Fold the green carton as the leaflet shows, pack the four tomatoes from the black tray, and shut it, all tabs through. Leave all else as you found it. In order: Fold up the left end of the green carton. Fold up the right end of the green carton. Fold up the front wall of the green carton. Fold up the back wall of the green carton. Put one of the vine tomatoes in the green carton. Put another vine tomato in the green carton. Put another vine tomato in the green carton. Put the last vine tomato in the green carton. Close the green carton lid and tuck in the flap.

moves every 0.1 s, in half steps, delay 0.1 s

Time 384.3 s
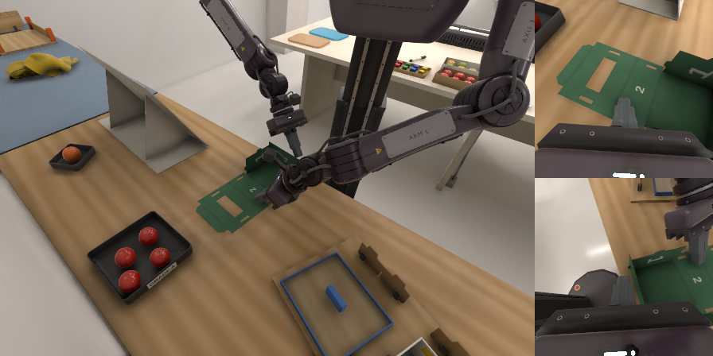C544 R529632408535577446417500445000e458529477 L498643375442576529545500589000e609564364

R505492507500492500522
R509480509500482500500
R505462507500480500500
R494452499500482500500
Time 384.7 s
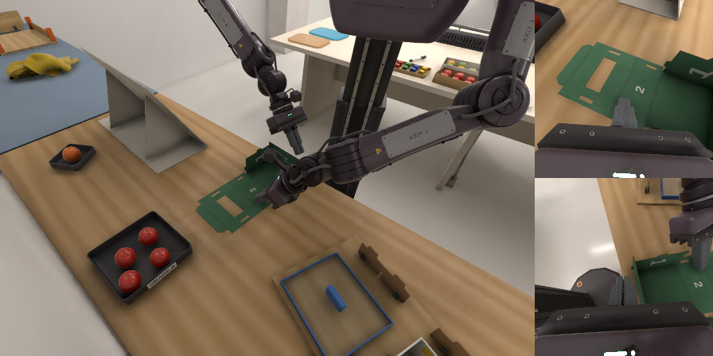C544 R530628409541577450423500437016e455524475 L498643375442576529545500589000e609564364

R479472486500486500500
R471504473500490500500
R480528480
R495542493
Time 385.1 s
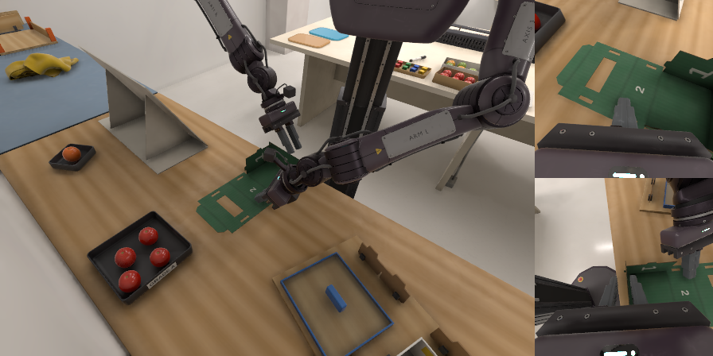C544 R525627405544577454428500431022e454521473 L498643375442576529545500589000e609564364

R502544500
R502540502
R502524502
hold
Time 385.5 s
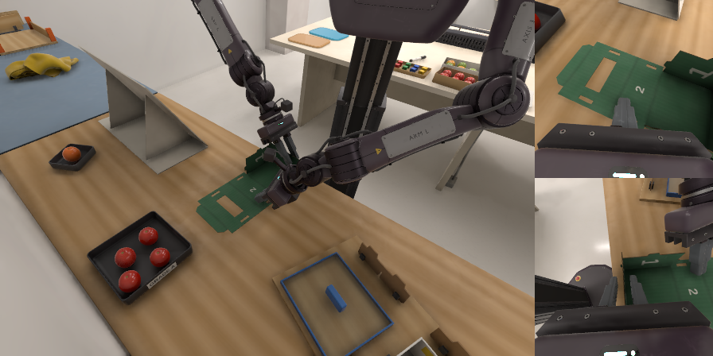C544 R525636405545576453428500431022e456528474 L498643375442576529545500589000e609564364

R502500500
hold
R502498500500500500495 L508504501
L511486495
R504500500500500500495 L520468484496502496500
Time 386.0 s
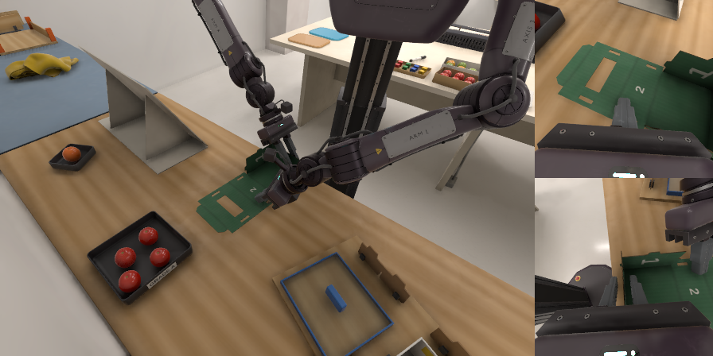C544 R525636405545576453428500431022e456528474 L499643375442577529545500589000e609564364

R504500500500500500495 L538476462495504489500
L554500447493504485500
L541514450493502487500
R502498502500500502495 L522518464495502491500
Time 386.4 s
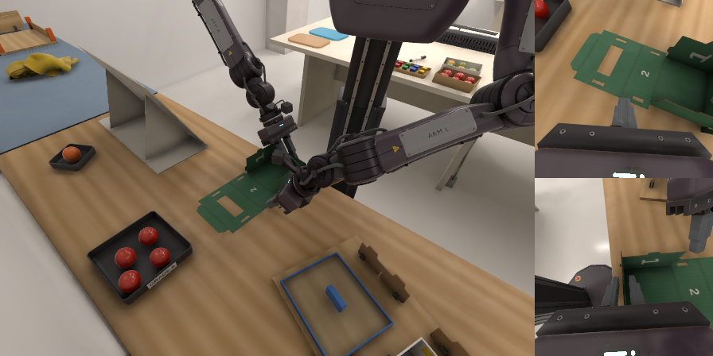C544 R525636405545576454428500431017e456529474 L507640366449582526547500588000e613561359

L508510483
R502500502500500500496 L502502498
hold
R504498500500500500497
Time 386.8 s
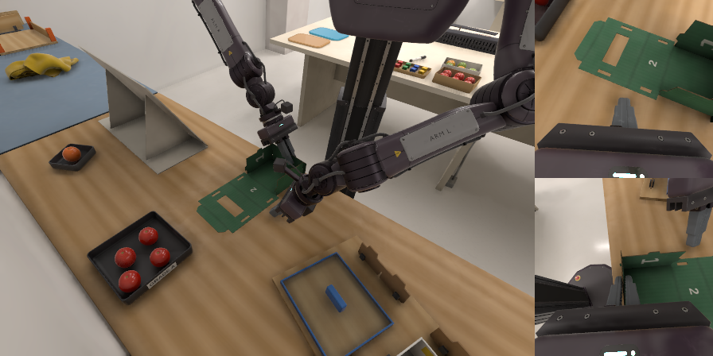C544 R525636405544577454428500431006e456529474 L508643362452584526547500588000e612559358

hold
hold
hold
R502486500
R502472502
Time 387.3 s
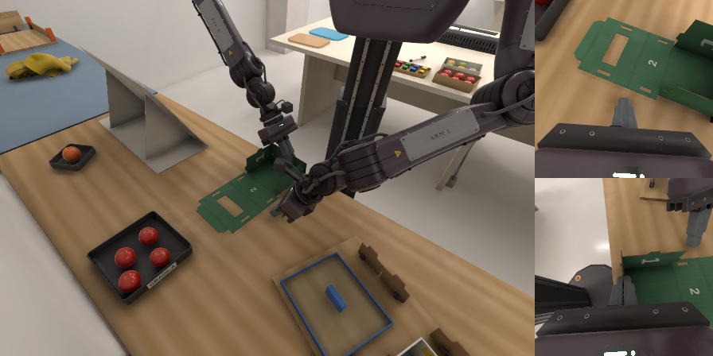C544 R525635405544577454428500431001e456528474 L508643362452584526547500588000e612559358

R502460502 L500498504
R502454500 L495498508504500504500
R502466500 L484498518509500515500
R502480500 L475498528511500525500
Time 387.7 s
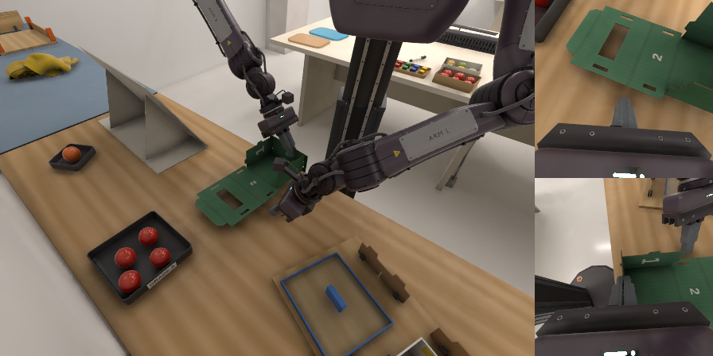C544 R525627405544577454428500431001e453520473 L507642363449582527547500588000e612560359

L477498528512500523500
R502500502 L482496518508500517500
R502512502 L491496511
R504522502 L499496506502500502500
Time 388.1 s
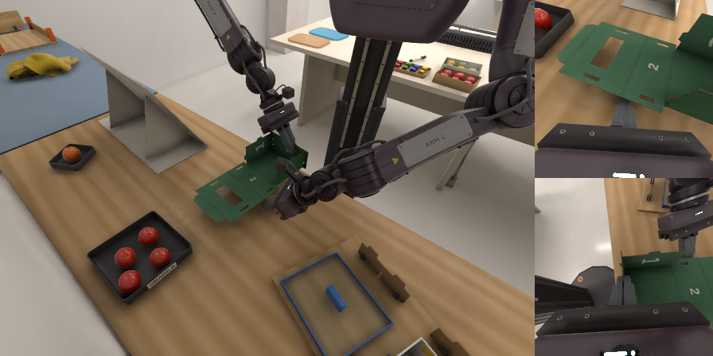C544 R525626405544577454428500431001e453520473 L502642368438571533547500588000e612563362

R504532500 L506494505
R502538500 L508492505
R502534500 L509490509
R504526502 L511486511
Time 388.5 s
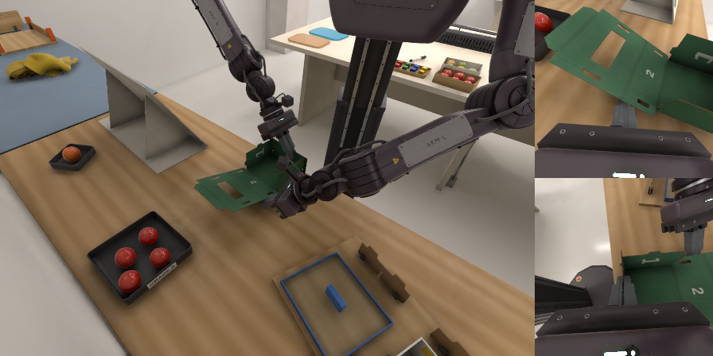C544 R525633404544576453428500431001e456527474 L503641369438571533548500588000e614563361

R504514502 L515484514
R504506504502498500497 L516484516
R504500502 L518486518
L518490520e523510508
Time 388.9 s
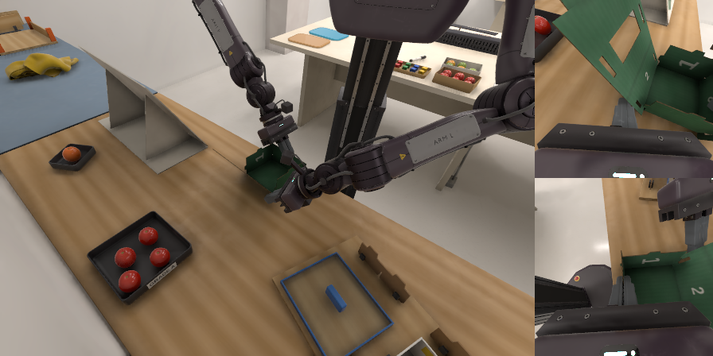C544 R525636405544577453428499431001e456529474 L505639371438571533547500588000e618564361

L518494518
L516496516
L515498514
L513498513
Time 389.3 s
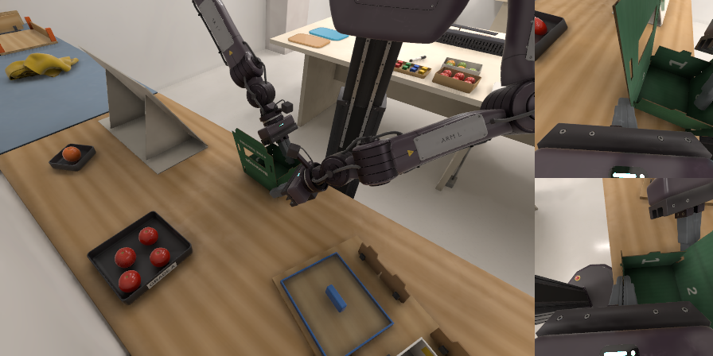C544 R525636405544577454428500431001e456529474 L509637375438571533547500588000e624566362

L511500511
R502500498500500500500 L511500511
L509500511
L507500509
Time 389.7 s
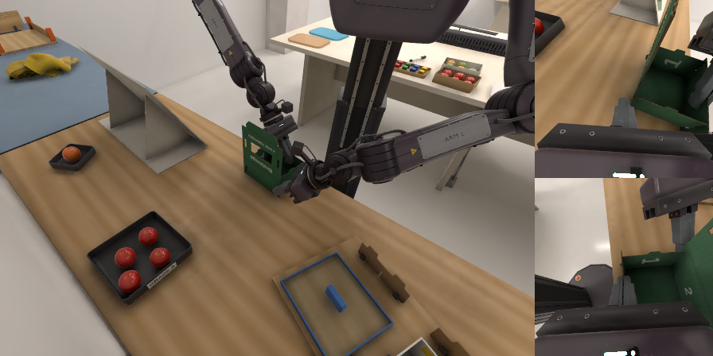C544 R525636405545577454428500431001e456529474 L511637377438571533547500588000e626566363

hold
L504500504
L494500495
L488498483500500498500
